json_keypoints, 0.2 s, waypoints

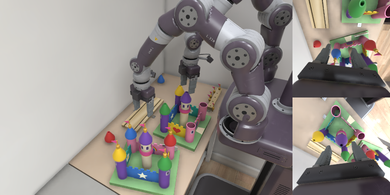R 324 -24 257, 1 0 -100, -77 63 0, 64. L 441 181 219, -1 0 -100, -99 16 1, 65. Base. Camera 63 747 784, 43 -68 -59, -86 -52 -3
{"right": {"points": [323.7, -24.5, 376.8, 356.9, -50.8, 256.9, 291.8, 2.5, 256.7]}, "left": {"points": [442.1, 180.3, 339.5, 399.4, 187.6, 219.8, 482.8, 173.8, 219.1]}, "base": [0.0, 0.0, 0.000]}

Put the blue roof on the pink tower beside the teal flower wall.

{"right": {"points": [324.0, -23.0, 376.7, 357.2, -49.4, 256.9, 292.1, 3.9, 256.6]}, "left": {"points": [442.5, 181.8, 339.0, 399.7, 188.9, 219.4, 483.1, 175.1, 218.7]}, "base": [-2.7, -23.9, 0.012]}
